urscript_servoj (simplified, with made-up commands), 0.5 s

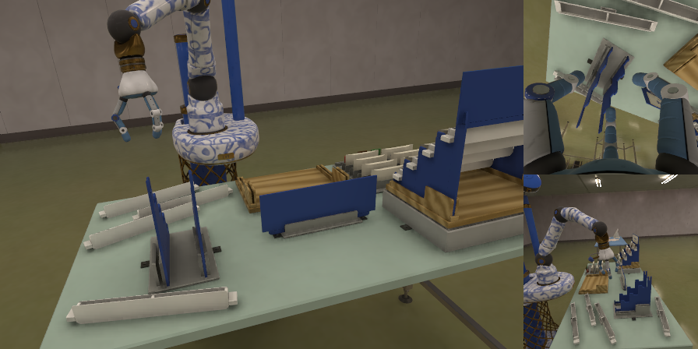R joints -6 27 -43 92 28 64 -134, 524 -192 288, 16 4 -99, 0 100 4, 75, tips 0 -50 147, 38 22 147, -36 21 147. Torso joints 522. Base. Camera 1435 -126 492, -91 22 -36, 26 96 -7
servoj([-0.1117, 0.4760, -0.7585, 1.6060, 0.4954, 1.1091, -2.3434])
rq_move(121)
set_thumb([0.000, -0.050, 0.147])
set_index([0.038, 0.022, 0.147])
set_middle([-0.036, 0.021, 0.147])
set_torso([0.522])
set_base([0.000, 0.000, 0.0000])

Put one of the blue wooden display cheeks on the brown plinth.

servoj([0.0115, 0.7622, -0.6516, 1.2807, 0.6848, 1.0862, -2.3216])
rq_move(148)
set_thumb([0.000, -0.039, 0.146])
set_index([0.030, 0.018, 0.146])
set_middle([-0.031, 0.018, 0.146])
